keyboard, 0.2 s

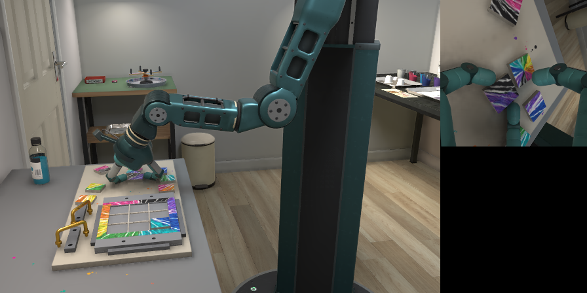R -225 416 1032, -14 75 64, 77 -33 55, 50, tips 0 -33 138, 29 17 138, -29 17 138. Base. Camera 1150, 0 32 95, 100 1 0

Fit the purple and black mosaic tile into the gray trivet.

> f1 j1 x4 thumb 0 5 -2 index -4 -2 -2 middle 4 -2 -2
